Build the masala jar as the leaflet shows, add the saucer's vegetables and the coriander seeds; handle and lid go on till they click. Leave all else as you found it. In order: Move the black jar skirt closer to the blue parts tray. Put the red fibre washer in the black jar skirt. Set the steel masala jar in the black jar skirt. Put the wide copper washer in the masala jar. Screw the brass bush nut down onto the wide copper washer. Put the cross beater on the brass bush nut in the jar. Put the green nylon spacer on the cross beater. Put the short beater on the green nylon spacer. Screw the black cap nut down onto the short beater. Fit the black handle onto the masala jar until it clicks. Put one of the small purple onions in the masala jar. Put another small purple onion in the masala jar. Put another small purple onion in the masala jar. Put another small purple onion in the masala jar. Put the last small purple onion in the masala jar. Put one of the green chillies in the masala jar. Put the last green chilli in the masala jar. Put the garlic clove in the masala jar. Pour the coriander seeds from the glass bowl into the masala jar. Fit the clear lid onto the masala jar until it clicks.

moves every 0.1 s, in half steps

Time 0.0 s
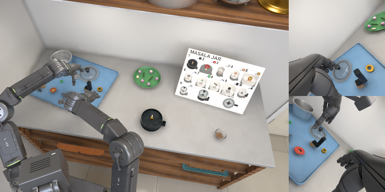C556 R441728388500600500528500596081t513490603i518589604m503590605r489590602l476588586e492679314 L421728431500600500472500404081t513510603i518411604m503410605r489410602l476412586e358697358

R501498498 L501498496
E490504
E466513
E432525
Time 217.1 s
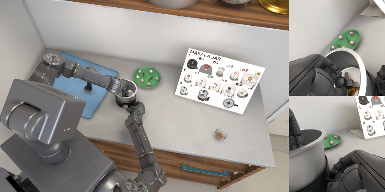C556 R497767410458571557581500559016t513523604i521551606m505552606r492536547l482535543e517725299 L484752424501600500468500405026t513480604i520442606m505442606r492466554l482466548e405681409

hold
Lt500498500i500503500m500503500r500500501l500501501
Lt500495500i500506500m500506500
Ll500500501
Lt500500499i500506500m500506500
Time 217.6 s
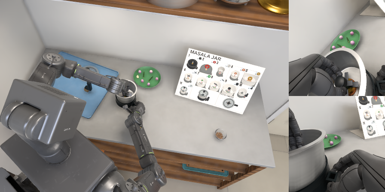C556 R497767410458571557581500559016t513523604i521551606m505552606r492536547l482535543e517725299 L484752424500600500468500405021t513478605i520445606m505446606r492467555l482468550e405681409

Lt500496499i499503499m500502499
Lt501488497i499506498m500505497r500500499l500500499
Lt502479494i498509497m500508496r500500497l501500498
Lt502477492i498511496m500510495
L499498498500504500500t502478493i498512496l501499498
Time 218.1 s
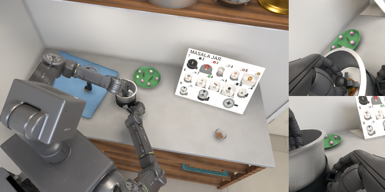C556 R497767410458571557581500559016t513523604i521551606m505552606r492536547l482535543e517725299 L484752424500600500468500405018t513477604i520446606m505447605r492466553l482467548e405681409

L501498497500540500500r500500498l501500498
L501498497500588500500m499510496r500500498e456466505
L500498496500628500500r500500498l500500498
L497500495500648500500
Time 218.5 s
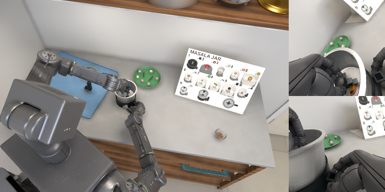C556 R497767410458571557581500559016t513523604i521551606m505552606r492536547l482535543e517725299 L485753424499600499437499423018t512477604i520446606m505447605r492467551l483467546e400677409

L497498495499636498500r500500498l500500498e497428512
L498498496500610496500
L500496500500586496500e524452509
L499496503503572497500m500512495r500499498l500499499
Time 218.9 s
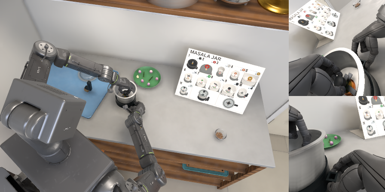C556 R497767410458571557581500559016t513523604i521551606m505552606r492536547l482535543e517725299 L484753424499600499402498479017t512476604i520446606m505446605r492467549l482467544e400667411

L501496502501572497500
L501498502501588497500
L500498500499608498500m500510496r500499499l500499499
L501498497497628497500
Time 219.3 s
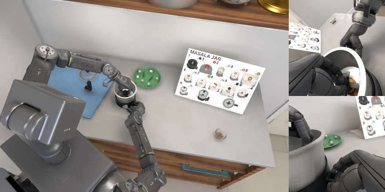C556 R497767410458571557581500559016t513523604i521551606m505552606r492536547l482535543e517725299 L484753425498600501403498524017t515476604i520445606m505448605r492466548l482466543e401673410

L500498496497644497500e600550492
L501496493497628497500
L501496493497586497500t498480493i498514495r499499500
L499496494497544499500
